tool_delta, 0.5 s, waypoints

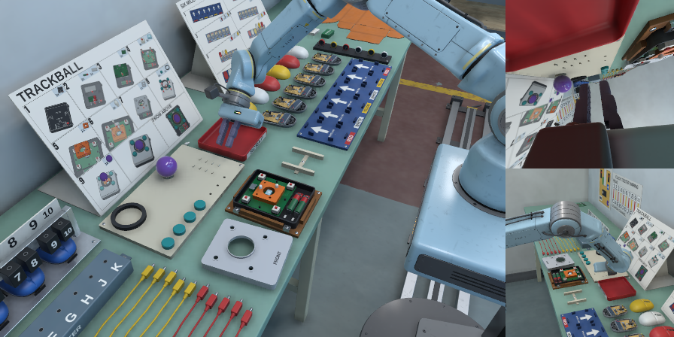R -72 611 825, -32 65 -69, 89 -5 -46, 14. Camera 680, 0 65 76, 100 0 0

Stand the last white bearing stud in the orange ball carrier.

R531383478538517530500
